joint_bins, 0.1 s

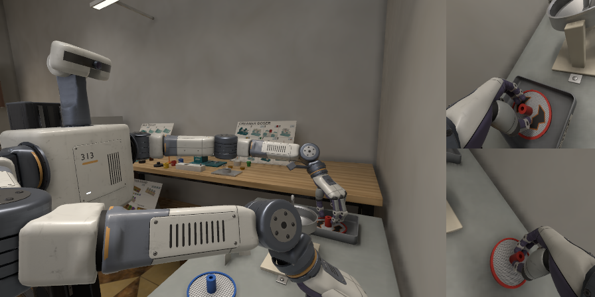R joints 89 25 -98 67 -109 50 -144, 731 -109 36, 0 0 -100, 96 26 0, 14, tips 16 32 124, 24 61 125, 6 61 126, -10 40 61, -21 39 56. L joints 86 30 -92 31 121 -60 -53, 756 311 40, 0 0 -100, -71 70 0, 35, tips 15 -22 124, 24 -72 125, 7 -72 125, -10 -40 65, -21 -39 59. Torso joints 565. Base. Camera 685 -458 393, -36 92 -15, 93 35 -4

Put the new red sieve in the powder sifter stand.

133 128 130 130 131 134 128 0 128 129 128 128 127 128 128 128 128 128 128 128 128 128 127 134 135 125 142 122 132 147 96 128 128 128 128 127 128 128 127 128 128 128 128 128 128 128 128 128 128 128
